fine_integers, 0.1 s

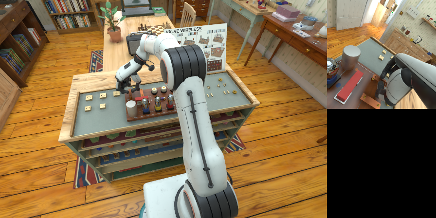R 671 185 54, -5 2 -100, -3 100 2, 2, tips 25 49 154, 26 81 157, 9 64 89, -14 61 79, -31 59 72. Base. Camera 17 139 673, 62 -14 -77, -23 -97 0
67120,18549,5369,432,-30962,-330,190,2455,4941,15437,2571,8093,15650,941,6430,8888,-1411,6080,7932,-3111,5947,7215,0,0,0

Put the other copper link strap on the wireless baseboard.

67104,18641,4865,532,-30898,-343,0,2497,5371,15219,2622,7607,15421,943,6433,8880,-1453,6050,7937,-3042,5914,7262,1,-2,-2
